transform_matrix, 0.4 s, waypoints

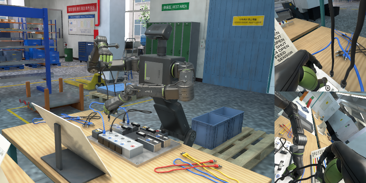R 445 -47 403, 19 26 -95, 33 89 31, 0, tips 17 34 107, 19 50 108, 7 45 63, -10 43 56, -22 42 51. L 456 -15 144, -25 -43 -87, -86 51 0, 15, tips 15 -26 124, 15 -68 126, 6 -43 74, -10 -40 66, -21 -39 60. Base. Camera 1358 1113 612, -69 -69 -23, -71 70 3
right matrix: -0.924 0.334 0.187 0.445 0.374 0.891 0.257 -0.047 -0.081 0.307 -0.948 0.403; gripper: 0.000; thumb: 0.017 0.034 0.107; index: 0.019 0.050 0.108; middle: 0.007 0.045 0.063; ring: -0.010 0.043 0.056; little: -0.022 0.042 0.051
left matrix: -0.445 -0.860 -0.250 0.456 -0.746 0.511 -0.427 -0.015 0.494 -0.003 -0.869 0.144; gripper: 0.015; thumb: 0.015 -0.026 0.124; index: 0.015 -0.068 0.126; middle: 0.006 -0.043 0.074; ring: -0.010 -0.040 0.066; little: -0.021 -0.039 0.060
base: 0.000 0.000 0.000

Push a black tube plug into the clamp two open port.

right matrix: -0.924 0.333 0.186 0.445 0.373 0.891 0.258 -0.048 -0.080 0.308 -0.948 0.403; thumb: 0.018 0.041 0.104; index: 0.021 0.042 0.103; little: -0.021 0.041 0.052
left matrix: -0.446 -0.860 -0.250 0.453 -0.747 0.511 -0.426 -0.020 0.494 -0.003 -0.870 0.126; thumb: 0.015 -0.026 0.125; middle: 0.006 -0.044 0.074; ring: -0.010 -0.040 0.065
base: 0.001 -0.001 0.000
